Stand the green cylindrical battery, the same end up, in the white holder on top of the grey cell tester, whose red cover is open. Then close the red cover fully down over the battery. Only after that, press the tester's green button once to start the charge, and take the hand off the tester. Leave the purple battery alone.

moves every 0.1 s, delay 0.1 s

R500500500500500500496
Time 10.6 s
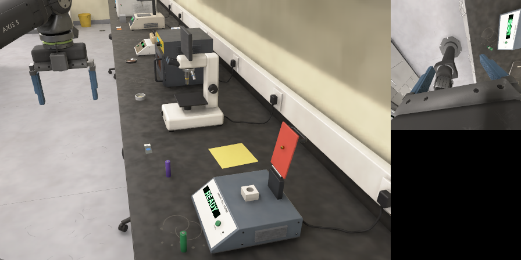C528 R425581442500600500597500523110

R505505498
R514514495500500500489
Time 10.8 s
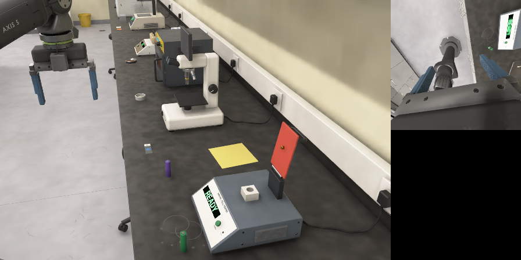C528 R425581441500600500597500523110

R524524492
R530531489500500500483
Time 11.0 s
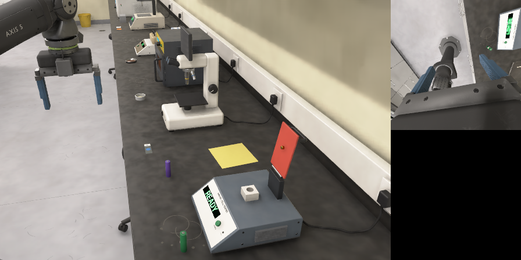C528 R429585440500600500597500523099

R534534488
R536536487500500499492
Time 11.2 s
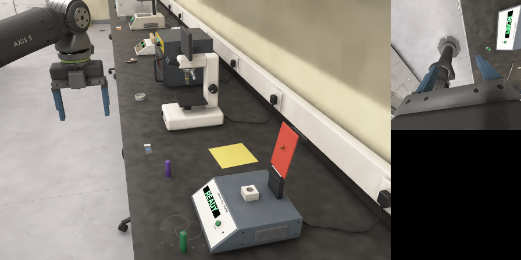C528 R436592438499600500597501523092

R536536488
R535536488500500500493
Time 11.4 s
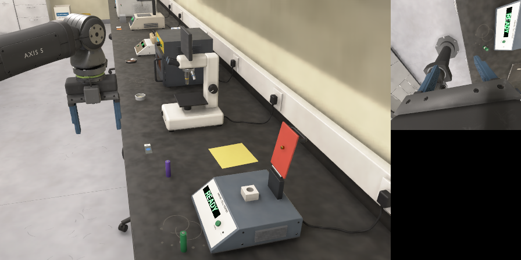C528 R443600435500600500597500523084

R537537487
R536536487500500499493
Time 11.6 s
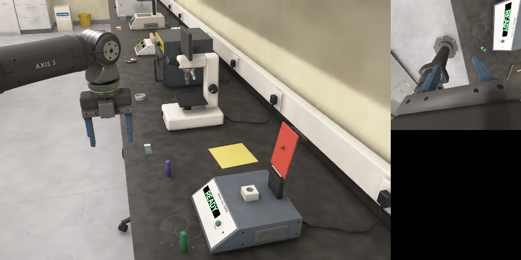C528 R451608433499600500597501523077

R535535488
R535536488499500499493
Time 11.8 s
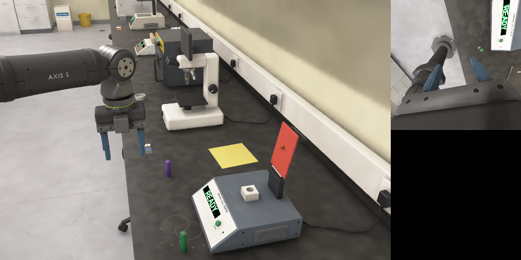C528 R459615430499600501597501523070

R536537488
R536537488500500499494
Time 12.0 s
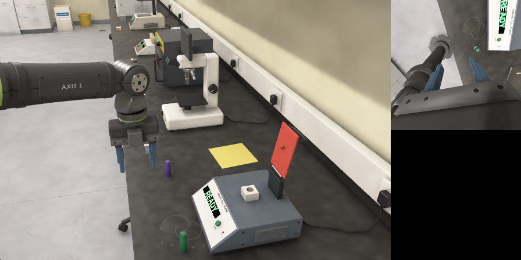C528 R466623427499600500597501523063

R535537488
R534539488500500499493
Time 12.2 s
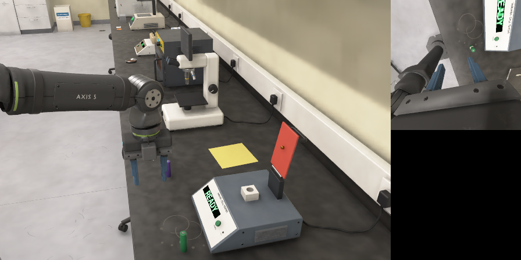C528 R474631425500600500597500523057

R530540490
R528543491
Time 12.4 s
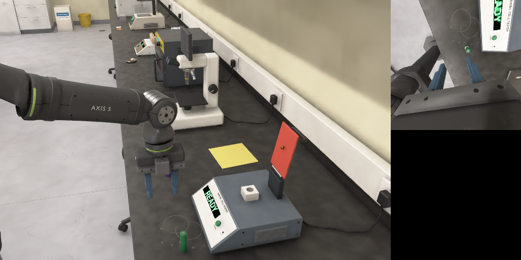C528 R481639422500600500597500523050

R524544492
R519544493
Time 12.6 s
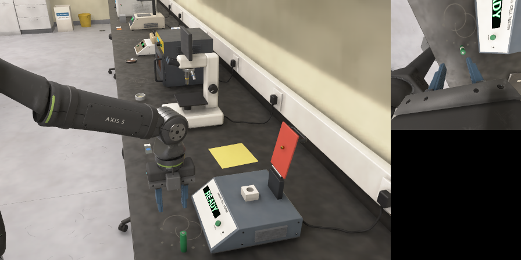C528 R486649421500600500597500523050

R513536496500499500500
R507525498
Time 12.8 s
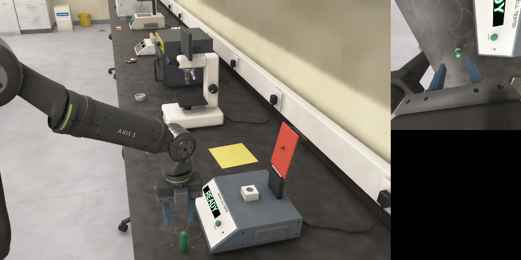C528 R490658419500600500597500523050

R503514499
R501506500
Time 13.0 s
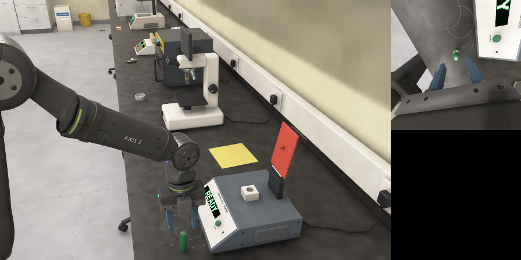C528 R491662419499600500597501524050

hold
hold
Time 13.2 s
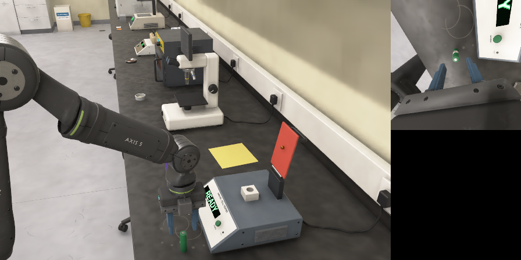C528 R491663419500600500597500524050

R500500500
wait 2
R500508501500500500495
R500516502500500500487
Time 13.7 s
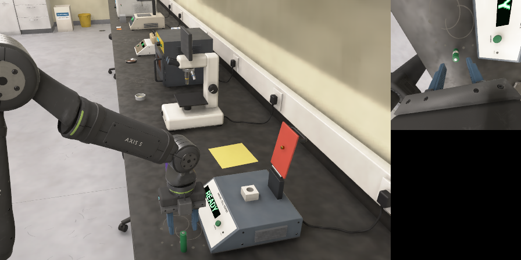C528 R491663419500600500597500524050

R500522503
R500523502500500500484
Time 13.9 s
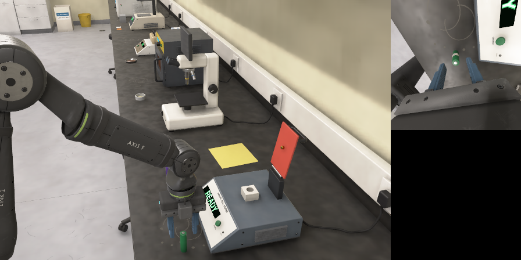C528 R491667419500600500597500524050

R500520502
R500513502
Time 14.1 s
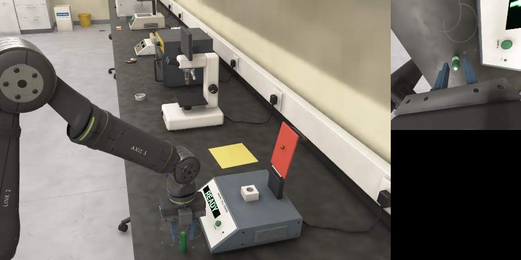C528 R491673420500600500597501524034

R500506501
hold
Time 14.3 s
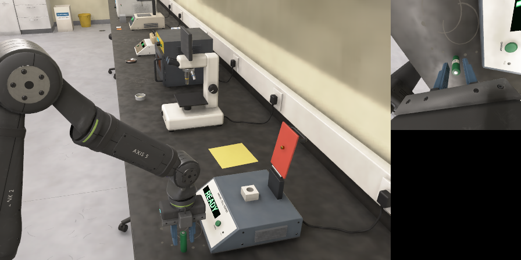C528 R491675420500600500597501524034

hold
R500500500500500500466
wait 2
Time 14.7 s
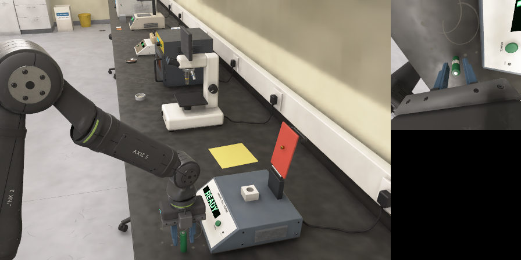C528 R491675420500600500597500524034

hold
hold
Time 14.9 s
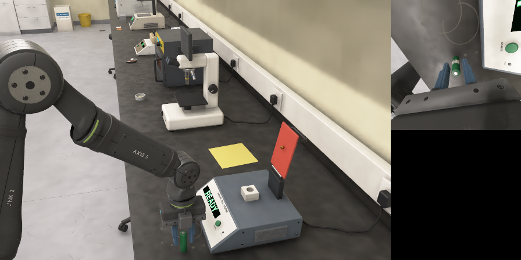C528 R491675420500600500597500524020

hold
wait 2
R501486501
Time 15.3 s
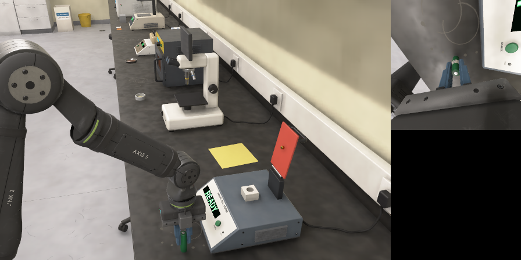C528 R491675420500600500597500524017

R503471502
R509460506
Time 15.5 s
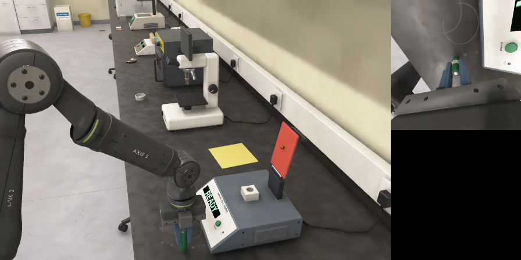C528 R492673420500600500597500524017

R517457511
R528462518
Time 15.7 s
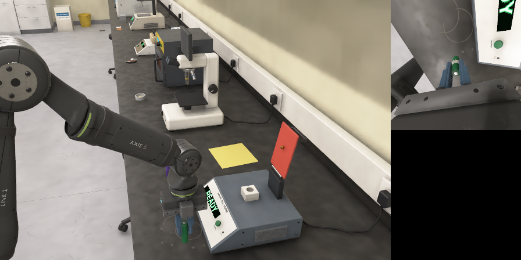C528 R493665421500600500597500524017

R537470524
R542478528
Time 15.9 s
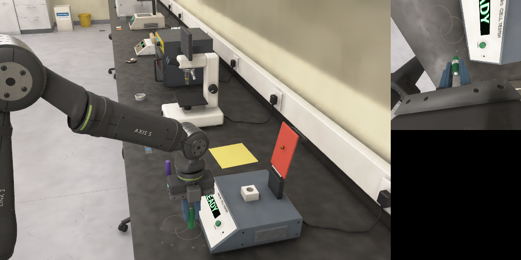C528 R499656425500600500597500524017

R543481529
R545483529
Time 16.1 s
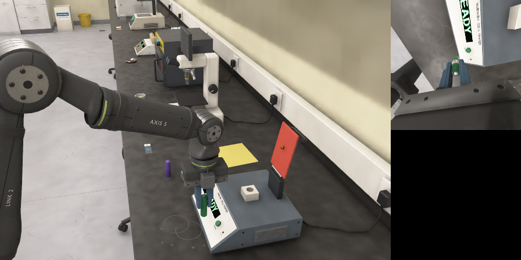C528 R507651431499600500597501524017

R545483529
R544484529
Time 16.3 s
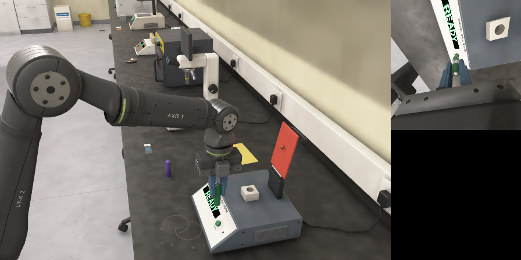C528 R517647437499600500597501524017

R542485529
R536493524
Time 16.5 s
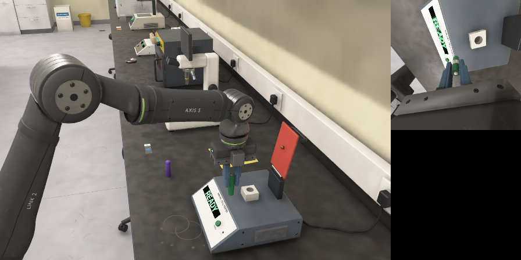C528 R526643443499600500597501524017

R528503518
R518511511
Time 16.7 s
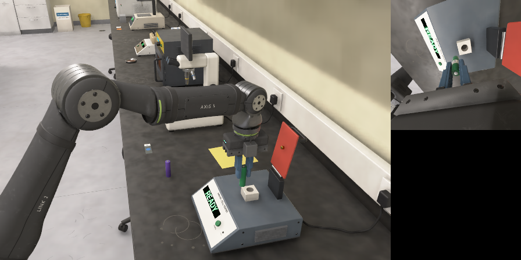C528 R534641449499600500597501524017

R509514506
R503510502
